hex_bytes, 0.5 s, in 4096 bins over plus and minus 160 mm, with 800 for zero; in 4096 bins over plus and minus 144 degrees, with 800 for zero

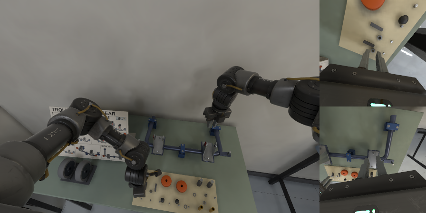R 265 608 443, 0 100 1, 98 0 19, 20. L -87 781 196, 0 100 0, 8 0 -100, 20. Base. Camera 816, 0 73 69, 100 0 0

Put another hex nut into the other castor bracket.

29A5B48388057FE550D077F98068F2800800800D25800800800
